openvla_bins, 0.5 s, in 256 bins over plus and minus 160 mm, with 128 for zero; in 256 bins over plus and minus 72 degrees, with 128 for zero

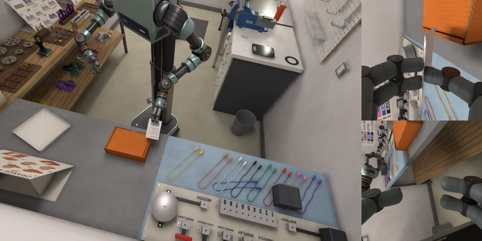R -556 -331 1218, 49 87 2, -50 27 82, 40, tips 0 -29 130, 12 28 131, -12 28 131. L -150 15 1050, -24 96 -11, 1 12 99, 0, tips 0 8 130, 12 -5 130, -12 -5 130. Base. Camera 1914, 10 -55 -83

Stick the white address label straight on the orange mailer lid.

128 128 128 128 128 128 80 128 128 128 128 128 128 128 128 128 128 128 128 128 128 128 0 128 128 128 128 128 128 128 128 128 148 79 128
